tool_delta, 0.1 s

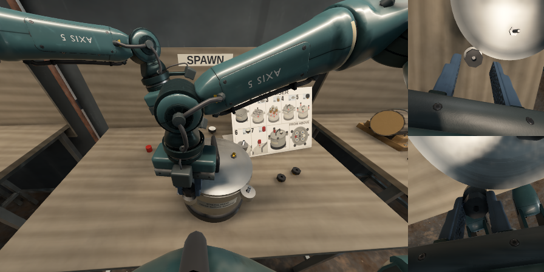R -34 290 178, 0 100 0, 100 0 -9, 29. L -81 227 348, 26 97 -3, -10 -1 -100, 41. Base. Camera 474, 0 61 80, 100 0 0

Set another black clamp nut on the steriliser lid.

R500500500500500500512 L500500500 B500500500
